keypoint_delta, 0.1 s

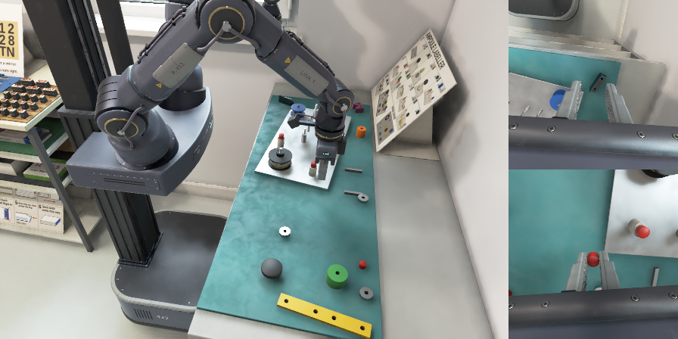R 177 619 699, 0 100 0, 20 0 98, 15. L 52 524 1198, -1 100 0, 16 0 99, 32. Base. Camera 714, 0 66 75, 100 0 0

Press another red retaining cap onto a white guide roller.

R512498566503500516497500486 L500500500500500500500500500 B500500500
